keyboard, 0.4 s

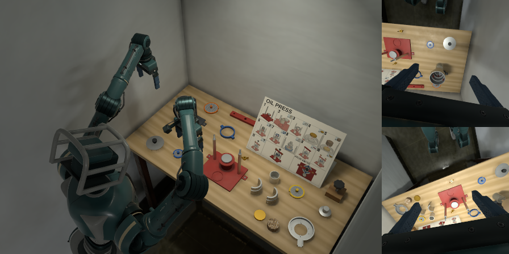R -76 1104 897, 0 100 0, -67 0 74, 110. L -259 1064 1239, 0 100 0, -67 0 74, 110. Base. Camera 2307, -5 75 66, 100 6 0

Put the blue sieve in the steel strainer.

B 10 -37 -11.3
